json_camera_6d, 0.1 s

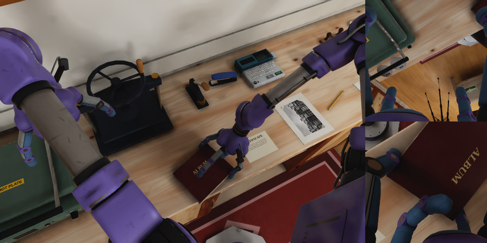R 154 169 1000, -32 73 61, -67 -63 40, 155, tips 0 -70 189, 140 0 161, 1 104 181, 26 0 113. L -280 34 611, 0 50 87, 77 -55 32, 195, tips 0 110 179, 110 0 179, 0 -110 179, -110 0 179. Camera 979, 0 -51 -86
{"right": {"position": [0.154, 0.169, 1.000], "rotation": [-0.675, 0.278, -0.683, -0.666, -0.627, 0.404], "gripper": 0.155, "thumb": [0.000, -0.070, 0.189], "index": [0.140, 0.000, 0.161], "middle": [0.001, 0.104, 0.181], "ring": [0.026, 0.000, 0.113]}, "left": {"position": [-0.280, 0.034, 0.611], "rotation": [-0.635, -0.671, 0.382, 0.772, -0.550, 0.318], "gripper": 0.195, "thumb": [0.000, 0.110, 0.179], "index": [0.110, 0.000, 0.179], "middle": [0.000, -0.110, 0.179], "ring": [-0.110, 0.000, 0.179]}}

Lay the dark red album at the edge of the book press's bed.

{"right": {"position": [0.153, 0.169, 1.001], "rotation": [-0.659, 0.252, -0.708, -0.667, -0.631, 0.397], "gripper": 0.141, "thumb": [0.000, -0.052, 0.189], "index": [0.140, 0.000, 0.161], "middle": [0.000, 0.080, 0.186], "ring": [0.025, 0.000, 0.113]}, "left": {"position": [-0.280, 0.035, 0.611], "rotation": [-0.635, -0.670, 0.383, 0.772, -0.550, 0.318], "gripper": 0.195, "thumb": [0.000, 0.110, 0.179], "index": [0.110, 0.000, 0.179], "middle": [0.000, -0.110, 0.179], "ring": [-0.110, 0.000, 0.179]}}
